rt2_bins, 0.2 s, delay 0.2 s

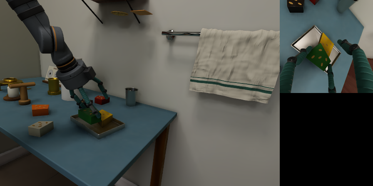R 559 -86 86, 54 -10 -84, 82 -17 55, 104. Camera 113 -524 324, 85 46 -26, 49 -87 8

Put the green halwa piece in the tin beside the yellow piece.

0 128 128 118 128 128 128 53
